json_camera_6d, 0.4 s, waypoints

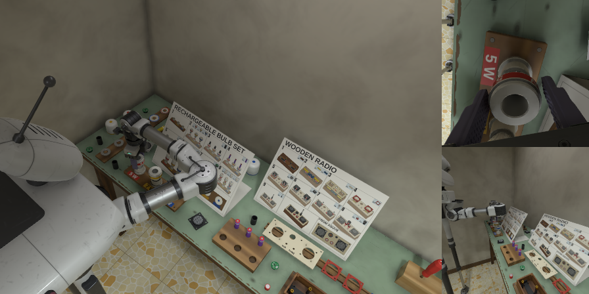R -345 56 1418, -7 67 74, 23 -71 66, 59. Base. Camera 1199, 7 -67 -74
{"arm": {"position": [-0.345, 0.056, 1.418], "rotation": [-0.971, -0.216, 0.108, 0.232, -0.710, 0.665], "gripper": 0.059}, "base": [0.000, 0.000, 0.000]}

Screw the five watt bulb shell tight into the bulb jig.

{"arm": {"position": [-0.346, 0.056, 1.417], "rotation": [-0.777, 0.426, -0.463, -0.625, -0.607, 0.491], "gripper": 0.059}, "base": [0.000, 0.000, 0.000]}
